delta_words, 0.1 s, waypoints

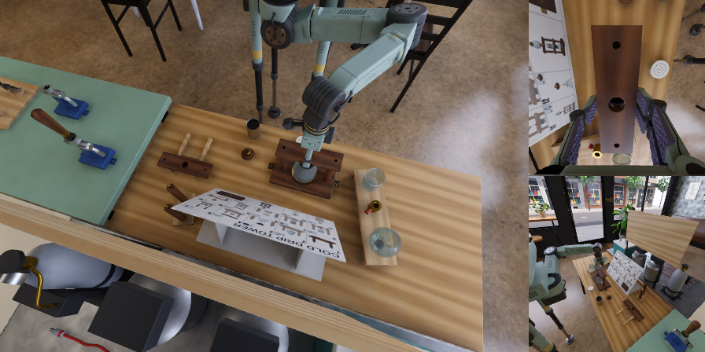R 112 677 356, 1 100 -1, 30 1 95, 57. Base. Camera 843, -3 92 39, 100 3 0

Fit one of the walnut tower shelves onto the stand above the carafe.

R down 13 tipaway 1 close 9 B500500500
